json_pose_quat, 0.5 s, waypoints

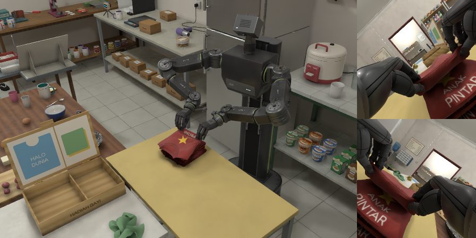R 514 -104 106, 55 16 -82, 81 12 57, 1, tips 15 29 105, 19 43 106, 6 43 105, -10 36 101, -23 40 92. L 517 15 107, 54 -19 -82, -81 15 -57, 2, tips 13 -29 105, 18 -43 106, 3 -43 106, -11 -40 103, -23 -40 92. Base. Camera 1643 969 1138, -61 -59 -53, -68 74 -4
{"right": {"position": [0.514, -0.104, 0.106], "rotation": [0.165, 0.614, 0.731, 0.250], "gripper": 0.001, "thumb": [0.015, 0.029, 0.105], "index": [0.019, 0.043, 0.106], "middle": [0.006, 0.043, 0.105], "ring": [-0.010, 0.036, 0.101], "little": [-0.023, 0.040, 0.092]}, "left": {"position": [0.517, 0.015, 0.107], "rotation": [0.160, -0.599, 0.742, -0.257], "gripper": 0.002, "thumb": [0.013, -0.029, 0.105], "index": [0.018, -0.043, 0.106], "middle": [0.003, -0.043, 0.106], "ring": [-0.011, -0.040, 0.103], "little": [-0.023, -0.040, 0.092]}, "base": [0.000, 0.000, 0.000]}

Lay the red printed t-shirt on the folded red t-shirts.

{"right": {"position": [0.493, -0.103, 0.090], "rotation": [0.176, 0.610, 0.727, 0.261], "gripper": 0.000, "thumb": [0.018, 0.065, 0.084], "index": [0.014, 0.020, 0.093], "middle": [0.005, 0.033, 0.100], "ring": [-0.010, 0.034, 0.100]}, "left": {"position": [0.495, 0.015, 0.090], "rotation": [0.172, -0.594, 0.739, -0.267], "gripper": 0.000, "thumb": [0.018, -0.067, 0.083], "index": [0.015, -0.019, 0.093], "middle": [0.004, -0.032, 0.100], "ring": [-0.011, -0.039, 0.103]}}
